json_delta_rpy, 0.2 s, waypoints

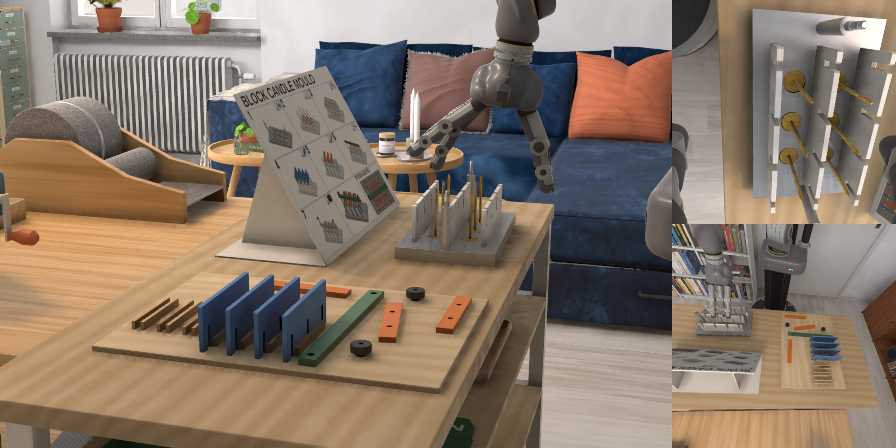R 459 -187 916, 15 2 -99, 98 16 15, 152, tips 0 -90 177, 30 125 157, 0 89 179, -30 125 156. Camera -26 1428 1264, 41 -87 -26, -90 -43 -1

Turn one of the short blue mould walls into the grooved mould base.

{"arm": {"position": {"x": -0.2, "y": 1.4, "z": -0.1}, "rotation": {"roll": 0.0, "pitch": 0.0, "yaw": -0.5}, "thumb": {"thumb_x": 0.0, "thumb_y": -2.0, "thumb_z": -1.4}, "index": {"index_x": 0.0, "index_y": -0.1, "index_z": 0.1}, "middle": {"middle_x": 0.0, "middle_y": 1.0, "middle_z": -0.4}, "ring": {"ring_x": 0.0, "ring_y": 0.5, "ring_z": -0.5}}}
